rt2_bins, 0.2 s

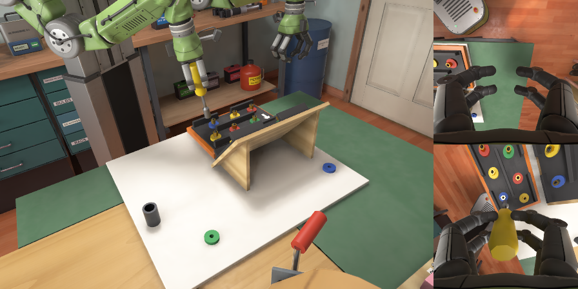R 347 -82 183, 7 15 -99, 62 -78 -7, 18, tips 19 -19 129, 18 15 130, -18 12 130, -18 -16 130. L 507 242 156, 0 0 -100, 51 86 0, 30, tips 18 23 131, 18 -23 131, -18 -22 130, -18 23 131. Base. Camera 778 -715 529, -43 69 -59, 88 48 -7

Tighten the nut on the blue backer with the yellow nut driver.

0 128 128 126 128 128 128 249 128 128 128 128 128 128 128 128 128 128 128 128 128 128 128 128 128 128 195 128 128 128 128 128 128 128 128 128 128 128 128 128 128 128
